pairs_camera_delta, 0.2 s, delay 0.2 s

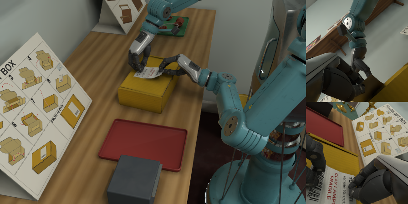R -47 -125 1112, 0 77 63, -76 41 -50, 0, tips 14 41 123, 21 50 125, 4 49 125. L 39 -117 1080, -83 17 53, 43 80 42, 0, tips 15 -43 123, 20 -52 125, 3 -52 124. Base. Camera 700, 0 -77 -64

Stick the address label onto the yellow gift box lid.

R: position x=+25 y=+9 z=-2 rotation rx=+0.2 ry=+0.2 rz=-0.3 thumb thumb_x=+5 thumb_y=+30 thumb_z=-15 index index_x=-2 index_y=-21 index_z=-10 middle middle_x=+1 middle_y=-9 middle_z=-5 | L: position x=+0 y=+0 z=+0 grip=+1 thumb thumb_x=+4 thumb_y=-25 thumb_z=-13 index index_x=-1 index_y=+22 index_z=-12 middle middle_x=+2 middle_y=+8 middle_z=-4 | base forward=+0 left=+0 turn_left=+0.0
